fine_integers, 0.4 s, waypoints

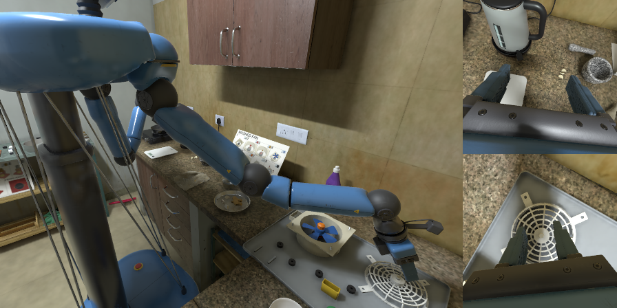R 354 -891 824, 26 -44 -86, -86 -51 0, 44. L 512 339 958, 70 -12 -71, -16 -99 0, 94. Base. Camera -283 -775 1326, 73 57 -39, 63 -78 3
35364,-89103,82402,24340,-13931,6591,4404,51222,33871,95770,28327,-2324,11773,9400,0,0,0

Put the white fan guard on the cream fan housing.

35573,-89119,78625,24404,-13967,6484,4404,51242,33865,95740,28327,-2323,11769,9400,-7,15,1
